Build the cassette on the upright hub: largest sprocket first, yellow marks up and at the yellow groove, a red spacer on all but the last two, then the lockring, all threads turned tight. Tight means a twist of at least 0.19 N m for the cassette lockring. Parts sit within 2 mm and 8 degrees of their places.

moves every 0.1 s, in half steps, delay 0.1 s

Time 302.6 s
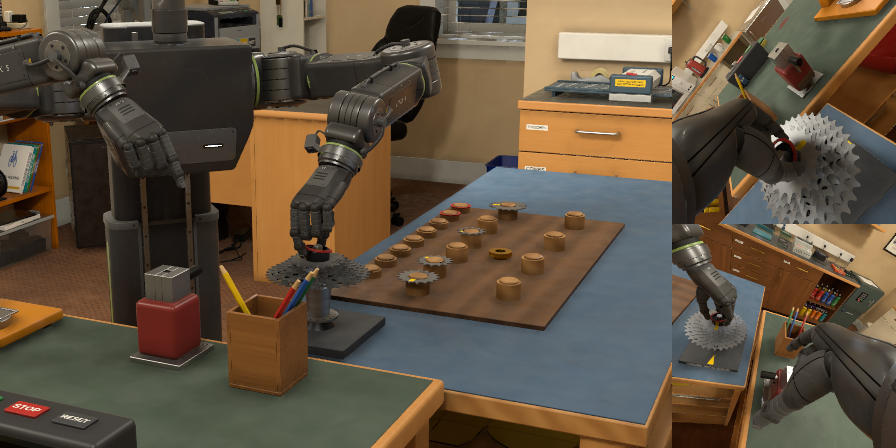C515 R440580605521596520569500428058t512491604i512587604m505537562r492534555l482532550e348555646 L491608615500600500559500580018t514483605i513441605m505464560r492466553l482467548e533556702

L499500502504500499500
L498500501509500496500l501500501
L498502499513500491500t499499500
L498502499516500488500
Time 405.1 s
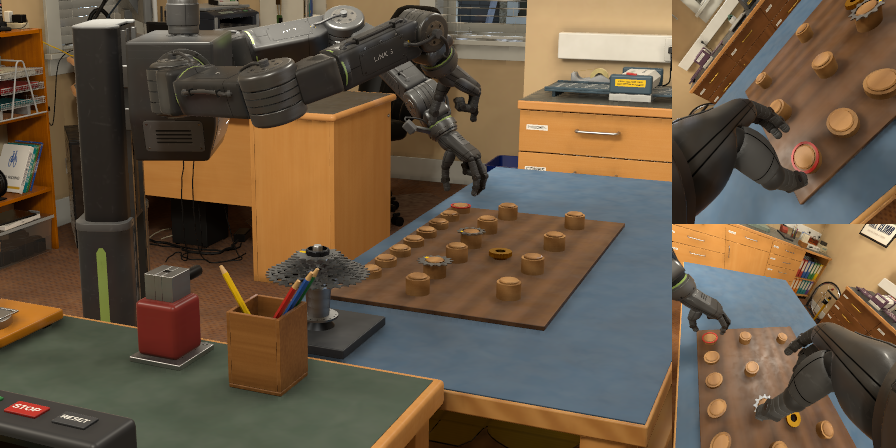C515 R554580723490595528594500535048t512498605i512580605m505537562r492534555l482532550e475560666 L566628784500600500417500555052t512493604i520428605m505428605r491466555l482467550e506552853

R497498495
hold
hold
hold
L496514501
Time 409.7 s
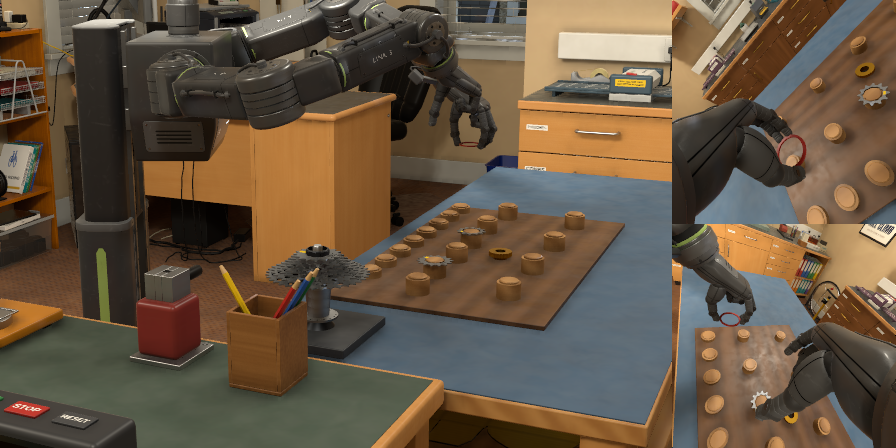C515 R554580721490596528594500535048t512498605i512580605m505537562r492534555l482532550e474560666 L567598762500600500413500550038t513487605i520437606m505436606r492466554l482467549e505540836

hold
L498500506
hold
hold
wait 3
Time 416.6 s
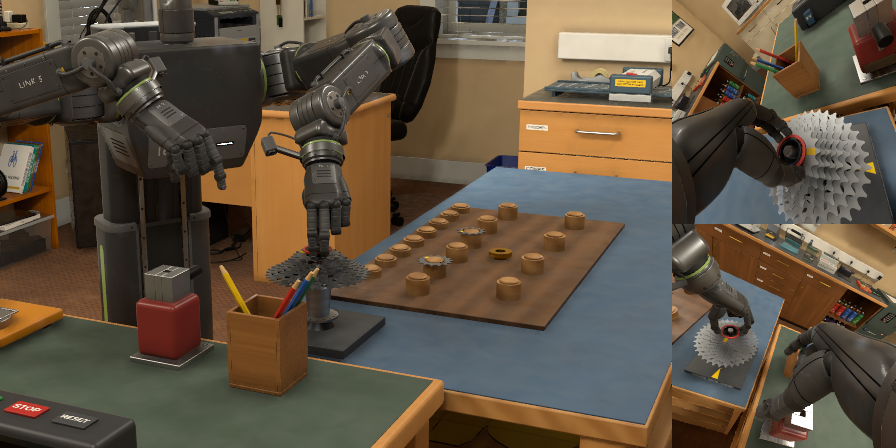C515 R453580601517596524582500442048t512498605i512580605m505537562r492534555l482532550e362560636 L493608613500600500492500600038t512487605i520437606m505436605r492466554l482467549e520544704

L501486504t500503500i500497500m500497500
L501472504t500503500i500497500m500497500
L501452504t500506500i500493500m500494500e496480505
L499440504500502500500t500504500r500500501l500500501e496476507
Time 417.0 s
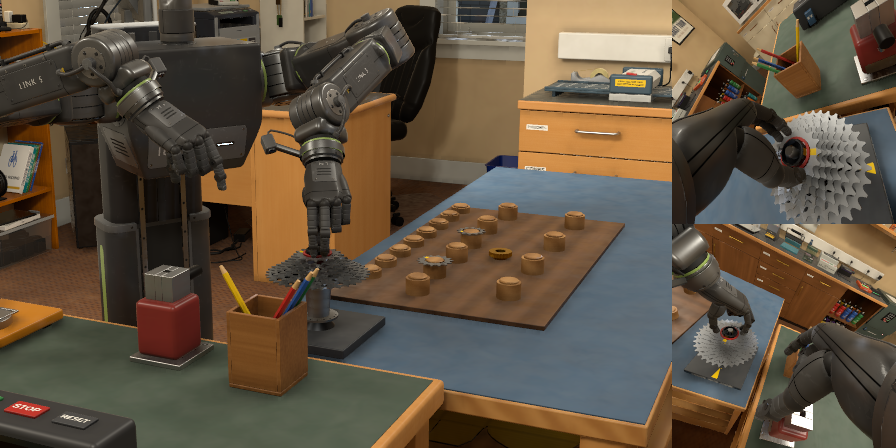C515 R453580601517596524582500442048t512498605i512580605m505537562r492534555l482532550e362560636 L493606613500600500491500600043t512490605i520434606m505433605r492466554l482467549e520544705

L499450504
hold
hold
hold
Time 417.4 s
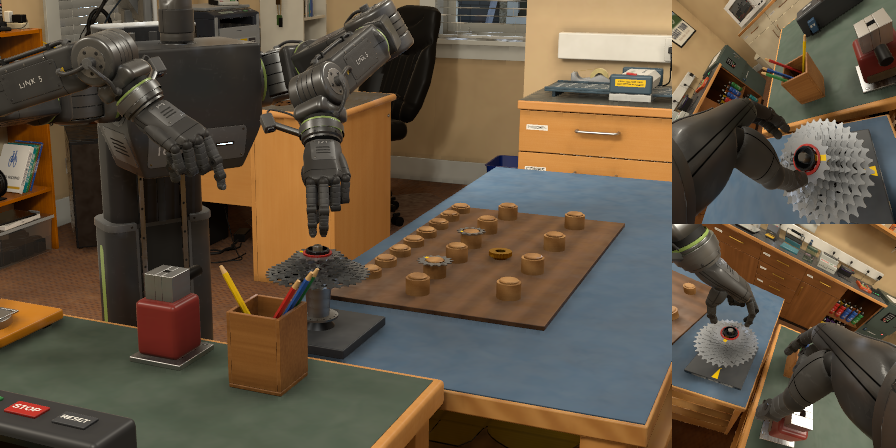C515 R453580601517596524582500442048t512498605i512580605m505537562r492534555l482532550e362560636 L493599613500600500492500600052t512493605i520428606m505429605r492466555l482467550e519540706

hold
hold
L519498528500510500500t500503500i500497500m500497500
L539500554498520499500t500508500i500492500m500491500
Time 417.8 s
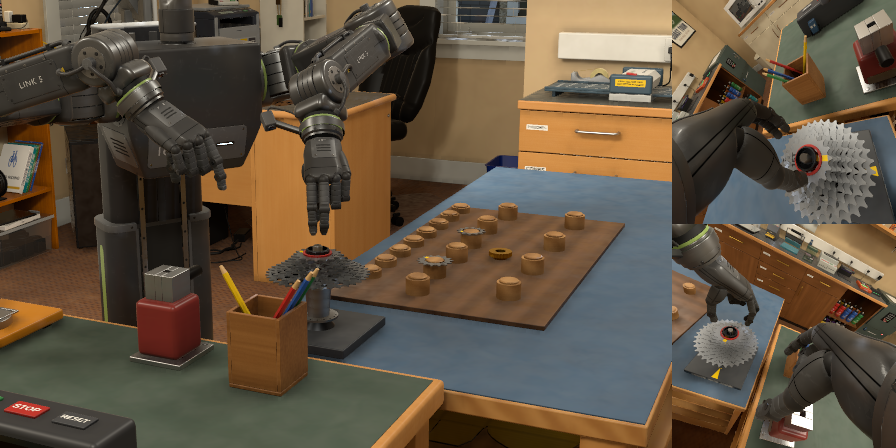C515 R453580601517596524582500442048t512498605i512580605m505537562r492534555l482532550e362560636 L493598613500600500493500600052t512493605i520428606m505429605r492466555l482467550e519540706

L561502581498532499500t500508500i500492500m500491500
L573508597499538502500e592518589
L579518606499544502500e593530600
L582528609499544502500e588540605
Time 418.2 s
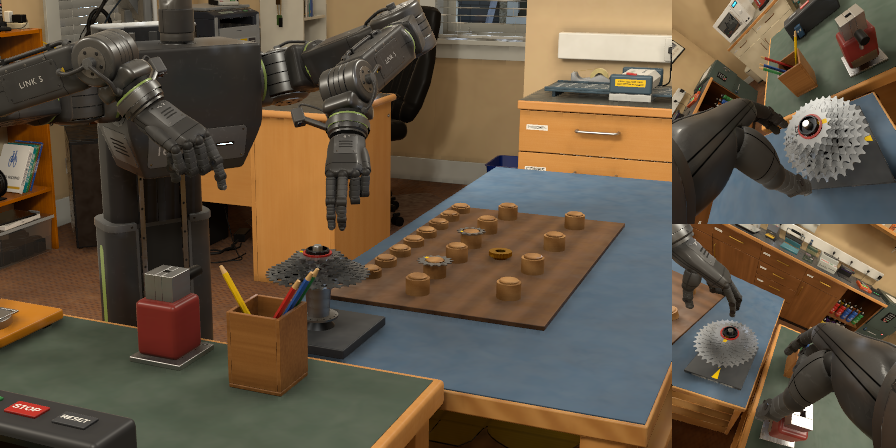C515 R453580601517596524582500442048t512498605i512580605m505537562r492534555l482532550e362560636 L502599625500600499509501600069t512501605i520420606m505420605r492466555l482467550e530541716

L582536611500546500500e579552605
L582544609500544500500e569558604
L580550609500544500500
L580552609500544500500
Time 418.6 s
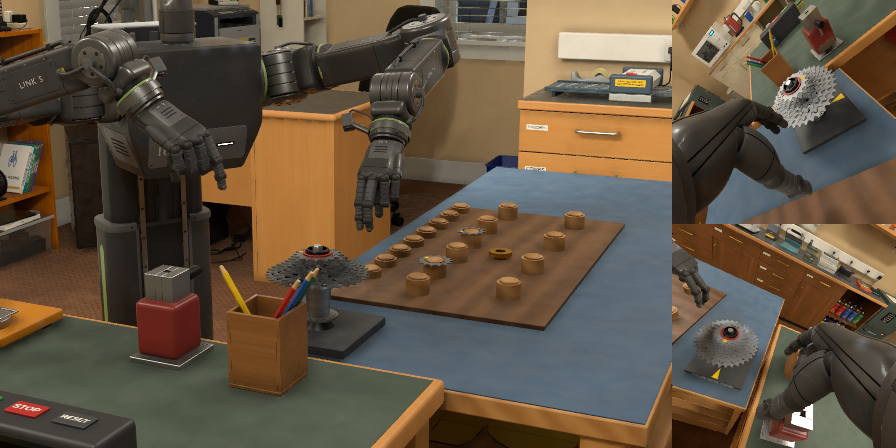C515 R453580601517596524582500442048t512498605i512580605m505537562r492534555l482532550e362560636 L517606643500600498535502594070t512502605i520420606m505419605r492466555l482467550e546550737

L580552609500546500500
L580552609502544501500
L579552606501544502500
L575552603499542502500e514546572
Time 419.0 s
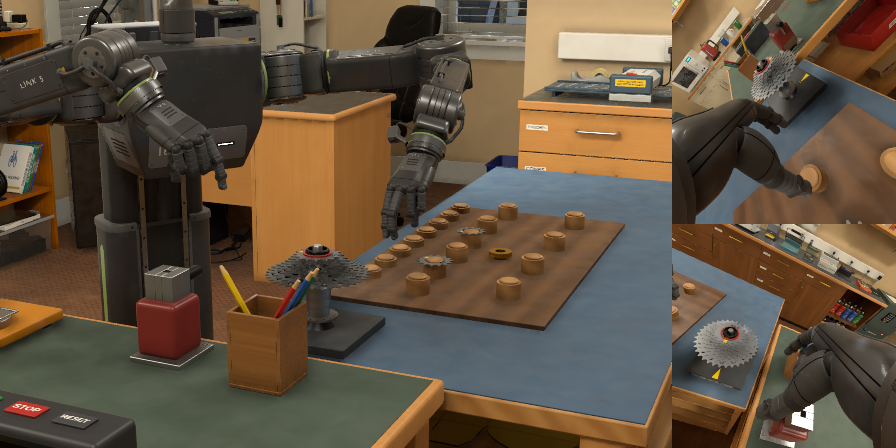C515 R453580601517596524582500442048t512498605i512580605m505537562r492534555l482532550e362560636 L528613658500600498554502584070t512502605i520420606m505419605r492466555l482467550e551558749

L568550593499540502500e508536562
L558548582500534500500e506530547
L543546562500526500500e502524530
L532542544502518501500
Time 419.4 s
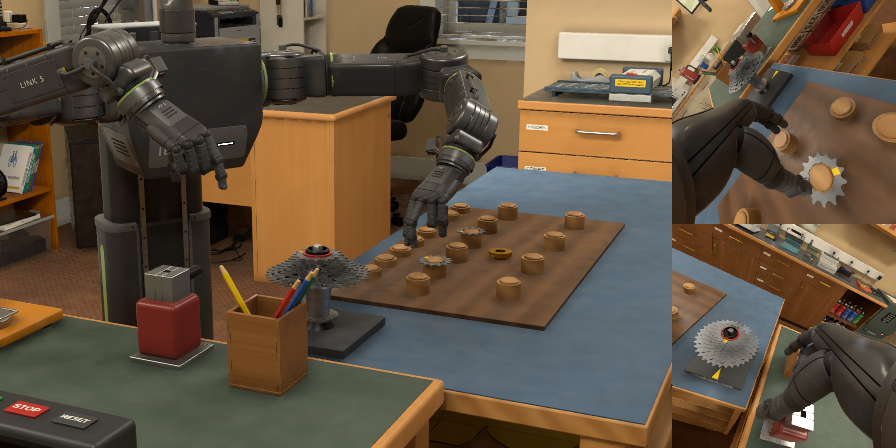C515 R454580602517596524582500442048t512498605i512580605m505537562r492534555l482532550e362560636 L540622673499600498571503570070t512502605i520420606m505419605r492466555l482467550e553565761

L516530525
hold
hold
hold
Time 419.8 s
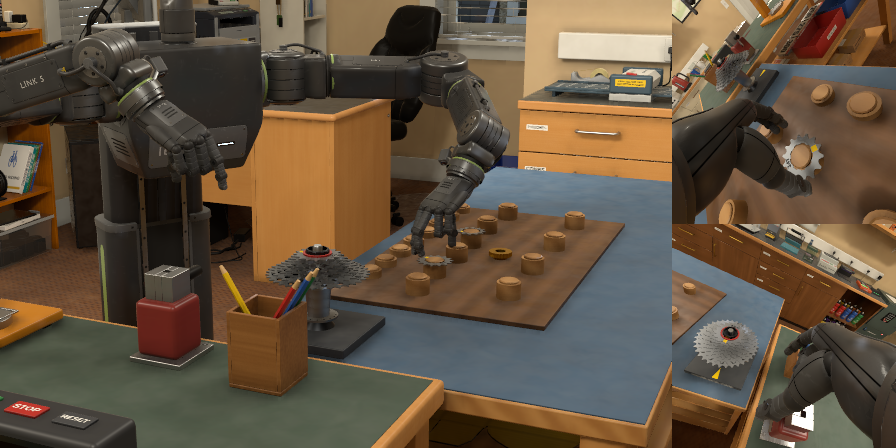C515 R454580601517596524582500442048t512498605i512580605m505537562r492534555l482532550e362560636 L542626676498600499574502567070t512502605i520420606m505419605r492466555l482467550e553567762

hold
L499500502
hold
L499506502
L499518502
L499528502
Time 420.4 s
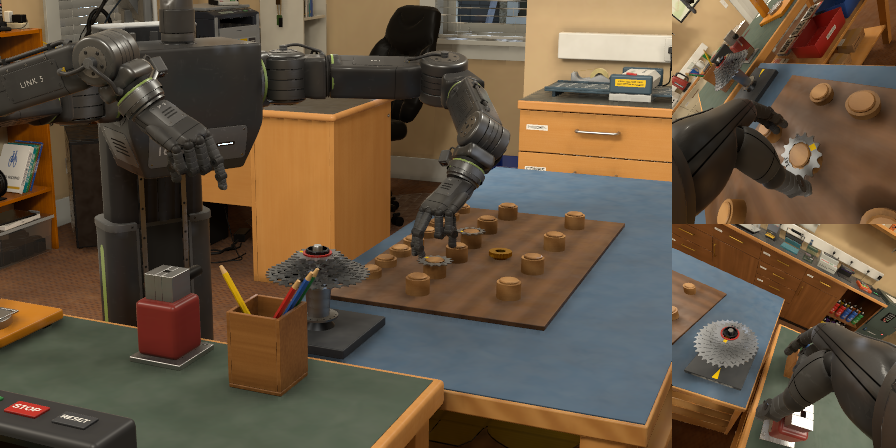C515 R454580601517596524582500442048t512498605i512580605m505537562r492534555l482532550e362560636 L542627676498600499574502567070t512502605i520420606m505419605r492466555l482467550e553567762

L499532502499500498500
L499524502
hold
L497506503
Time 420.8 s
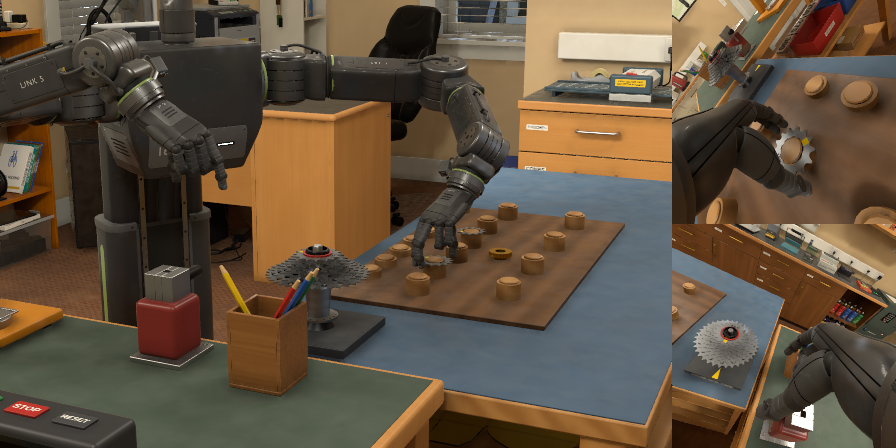C515 R454580601517596524582500442048t512498605i512580605m505537562r492534555l482532550e362560636 L542631676499600499574502567070t512502605i520420606m505419605r492466555l482467550e553569762

hold
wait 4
L498498499
hold
L496498499
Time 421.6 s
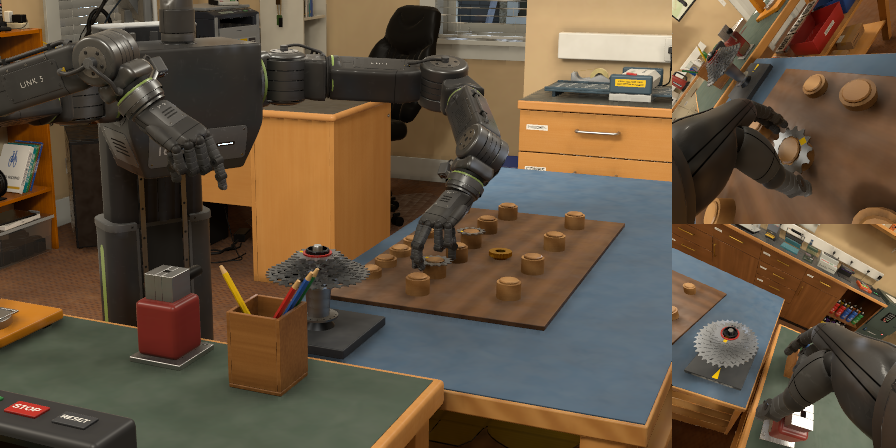C515 R454580601517596524582500442048t512498605i512580605m505537562r492534555l482532550e362560636 L542632676499600498574502567070t512502605i520420606m505419605r492466555l482467550e553569762

hold
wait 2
L499498502
L499498502499500502500
hold
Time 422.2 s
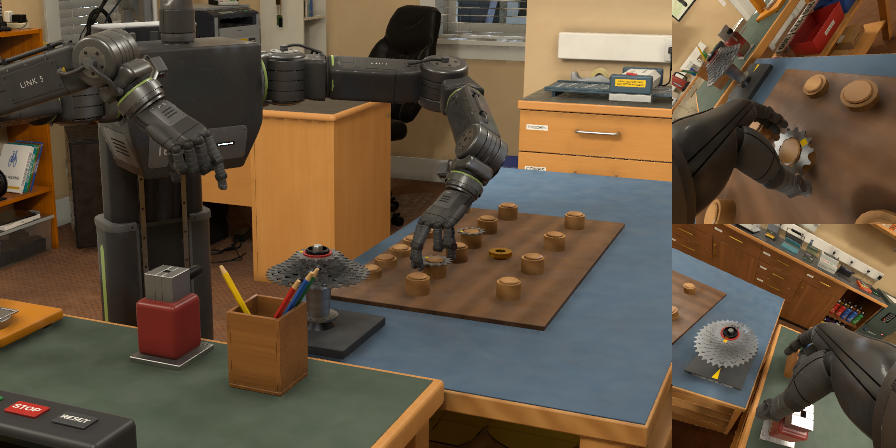C515 R454580601517596524582500442048t512498605i512580605m505537562r492534555l482532550e362560636 L542632676499600498574502567070t512502605i520420606m505419605r492466555l482467550e553569761

L499498502
hold
hold
Lt500495500i500504500m500505500
Lt500489500i500509500m500511500
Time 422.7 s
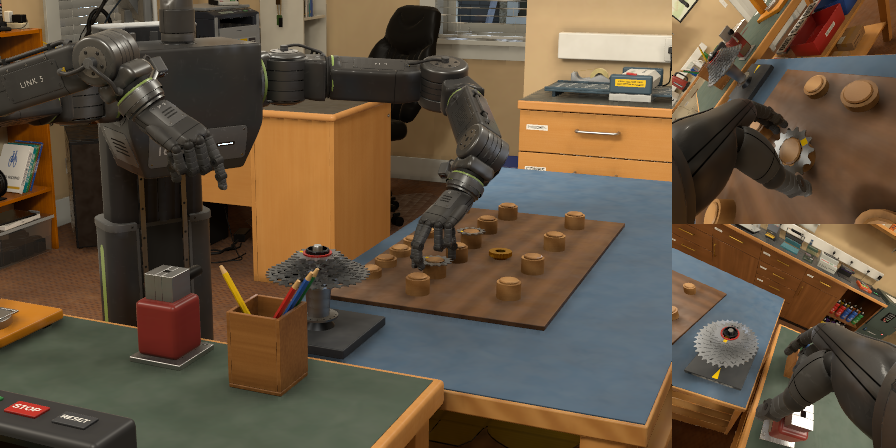C515 R454580601517596524582500442048t512498605i512580605m505537562r492534555l482532550e362560636 L542632676498600498574503567070t512502605i520420606m505419605r492466555l482467550e553569762

Li500510500m500511500
Lt500498500i500499500m500501500
Lt501496500i499499500m500500499r500500498l500500499
Lt501494500i499500499m500501499l500500498
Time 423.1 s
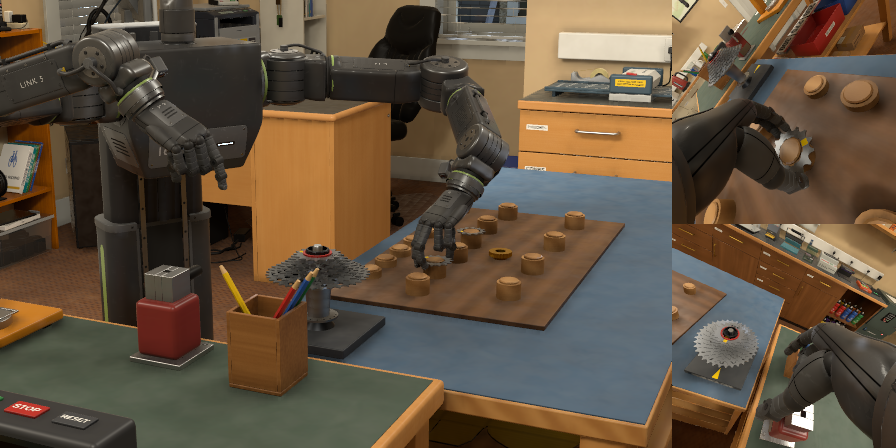C515 R454580601517596524582500442048t512498605i512580605m505537562r492534555l482532550e362560636 L542632676498600498574503567056t512496605i520427606m505427606r492466555l482467550e553569762

Lm500503500r500500497
Lt500496500i500503500m500504500l501500498
Lt499495500m500505500r500500498l501499498
Lr500500498
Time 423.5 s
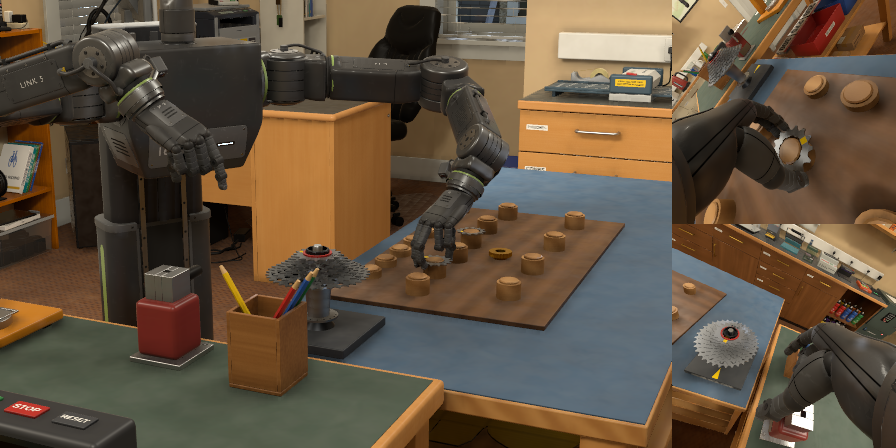C515 R454580601517596524582500442048t512498605i512580605m505537562r492534555l482532550e362560636 L542632676498600498574503567056t513494605i520425605m505426605r492466553l482467548e553569762

Li500503500m500504500l500499499
hold
hold
L498496501
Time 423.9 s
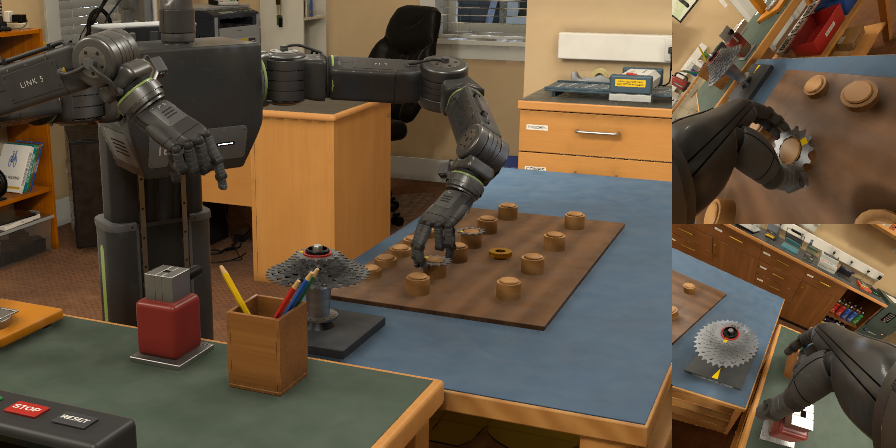C515 R454580601517596524582500442048t512498605i512580605m505537562r492534555l482532550e362560636 L542632676498600498574503567055t512494605i520426605m505427605r492466551l482466546e553569762

L498494501
L499490502
L499486502
L498474499
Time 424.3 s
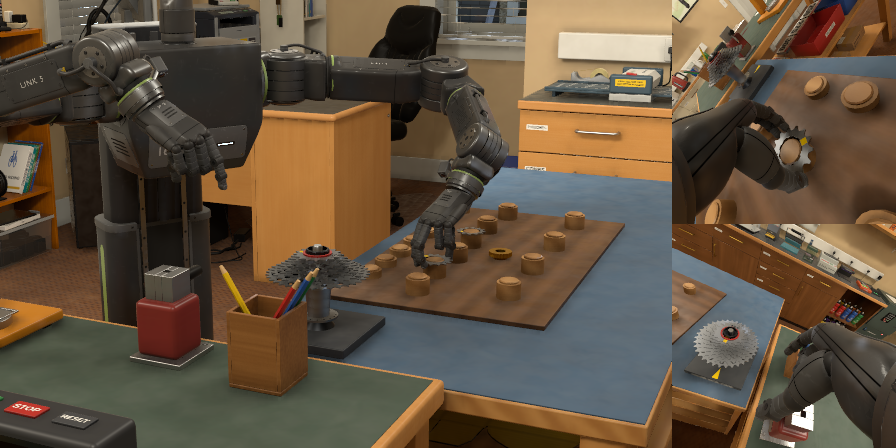C515 R454580601517596524582500442048t512498605i512580605m505537562r492534555l482532550e362560636 L542631676498600498574503567055t512494605i520426605m505427605r492466551l482466546e553569762

L493464494
L478454475500494500500
L461450454502488501500e500476463
L442444430500482500500e495468443
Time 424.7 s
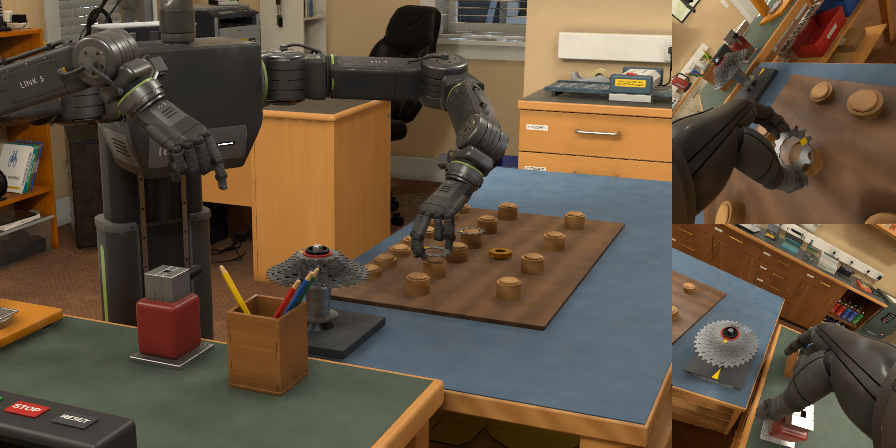C515 R454580602517596524582500442048t512498605i512580605m505537562r492534555l482532550e362560636 L541627675498600498574503567055t512494605i520426605m505427605r492466551l482466546e553567761

L431442413500480500500e491464425
L421440402500478500500e486462415
L418438397500476500500e480458407
L416438398498474499500
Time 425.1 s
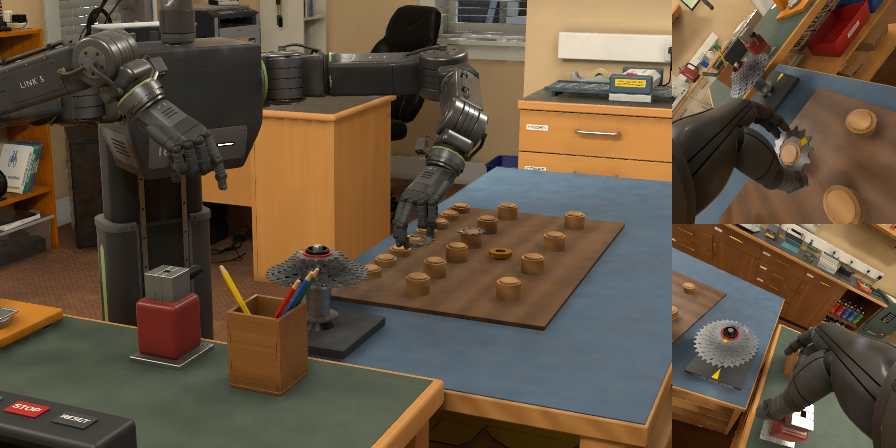C515 R454580601517596524582500442048t512498605i512580605m505537562r492534555l482532550e362560636 L531618662498600499567502574055t512494605i520426605m505427605r492466551l482466546e552562752

L416436396498474499500
L416436396498474499500t501494500r500499499
L414438396498474499500e449452399
L415444394498474499500e439454396
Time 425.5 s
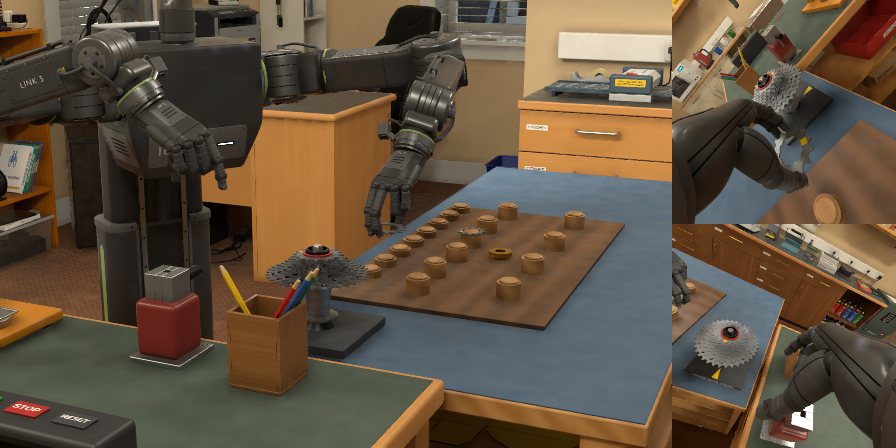C515 R453580601517596524582500442048t512498605i512580605m505537562r492534555l482532550e362560636 L517607643499600499554501584055t512494605i520426605m505427605r492465550l482466546e545553733

L413450393498474499500e429456396
L414460391498474499500e420464397
L415474394498474499500e412474397
L424496405498476499500
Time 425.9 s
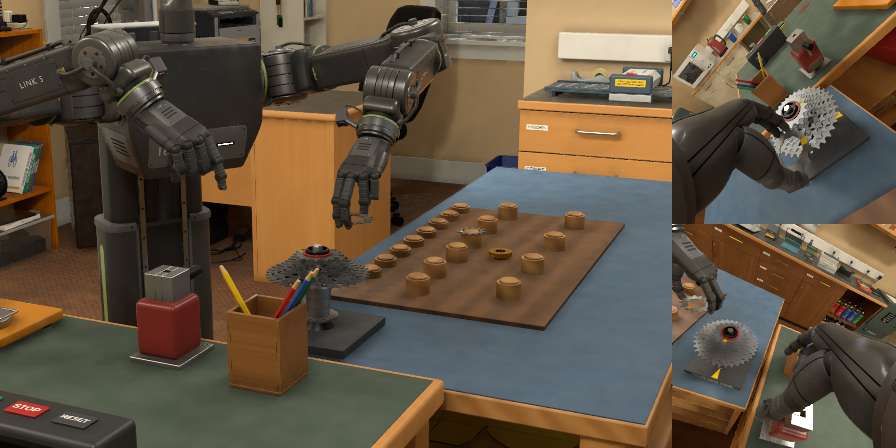C515 R453580601517596524582500442048t512498605i512580605m505537562r492534555l482532550e362560636 L505600628499600499543501590055t513494605i520426605m505427605r492465550l482466546e537548720

L436514422496480499500
L456530449496486499500
L476538473
L490532491
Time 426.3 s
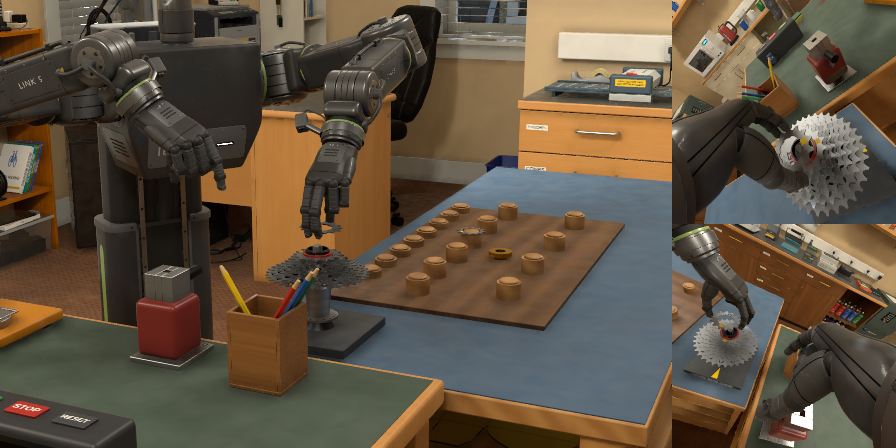C515 R453580601517596524582500442048t512498605i512580605m505537562r492534555l482532550e362560636 L493602614500600499532501595055t513494605i520426605m505427605r492465550l482466546e524548707

L498518499
L499508502
hold
hold
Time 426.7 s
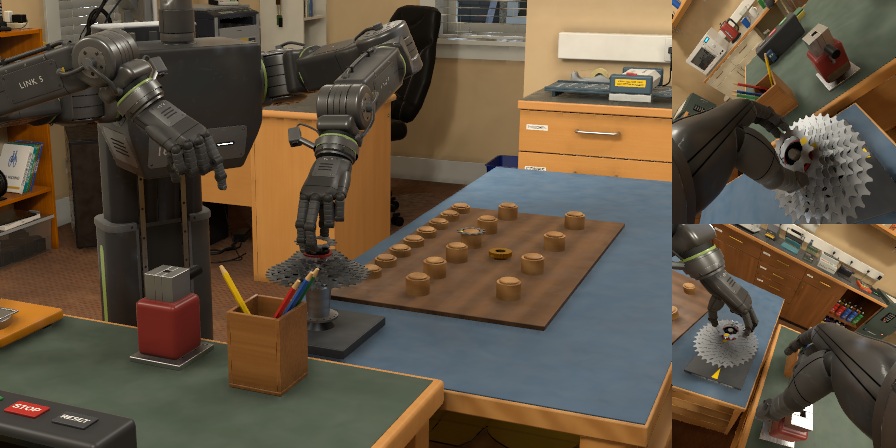C515 R453580601517596524582500442048t512498605i512580605m505537562r492534555l482532550e362560636 L493605613500600498532502595055t513494605i520426605m505427605r492465550l482466546e524549706

hold
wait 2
L503498505
L502498507
hold
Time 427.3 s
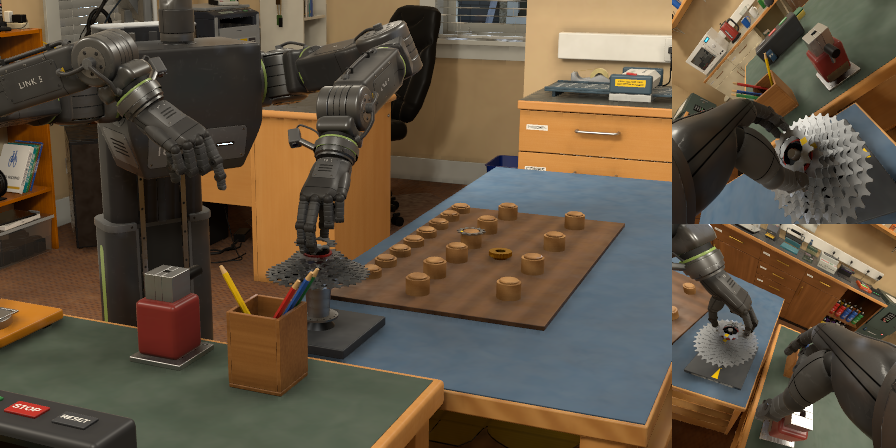C515 R453580601517596524582500442048t512498605i512580605m505537562r492534555l482532550e362560636 L493605613500600498532502595055t513494605i520426605m505427605r492465550l482466546e524549706

hold
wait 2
L501500502502500499500
L504502501503502497500
L501506502t499494500m500503499
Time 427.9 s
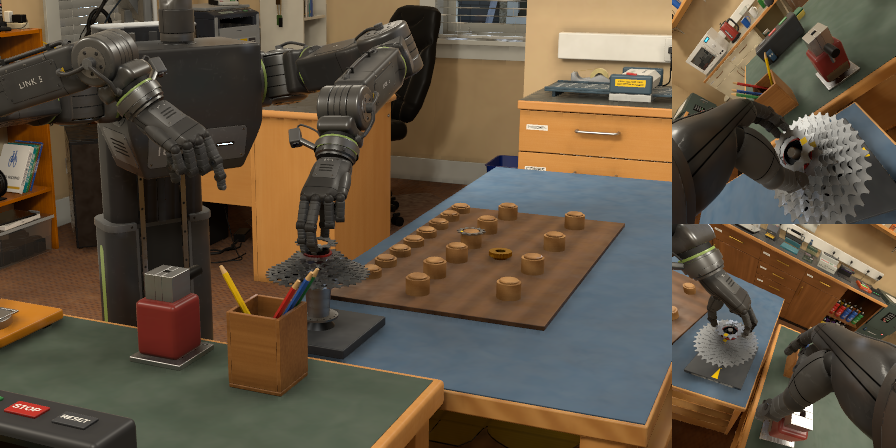C515 R453580601517596524582500442048t512498605i512580605m505537562r492534555l482532550e362560636 L493605613500600498532502595055t513494605i520426605m505427605r492465550l482466546e524549706

L501508502501502496500
L501508502
hold
hold
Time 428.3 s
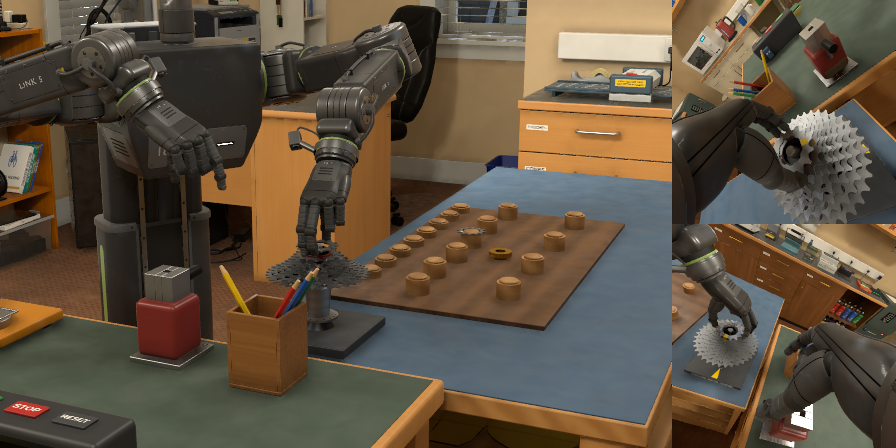C515 R453580601517596524582500442048t512498605i512580605m505537562r492534555l482532550e362560636 L493607613502600500533500595055t512494605i520426605m505427605r492465550l482466546e523550705

L501498504
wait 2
L501498504500498500500
L501500504500496500500
hold
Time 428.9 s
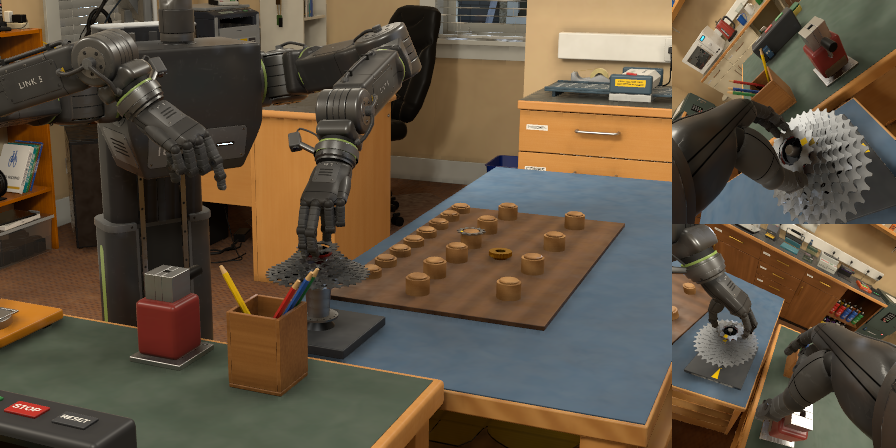C515 R453580601517596524582500442048t512498605i512580605m505537562r492534555l482532550e362560636 L494607613502600500532500595055t512494605i520426605m505427605r492465550l482466546e523549706

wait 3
L499500504t501495500
hold
L499502504
L499502504
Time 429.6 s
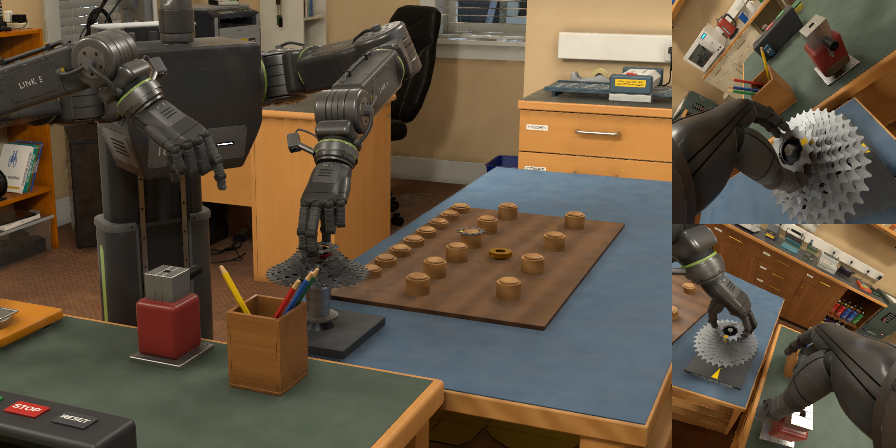C515 R453580601517596524582500442048t512498605i512580605m505537562r492534555l482532550e362560636 L493607613502600500531500595055t512495605i520426605m505427605r492465550l482466546e523549705

hold
hold
hold
hold
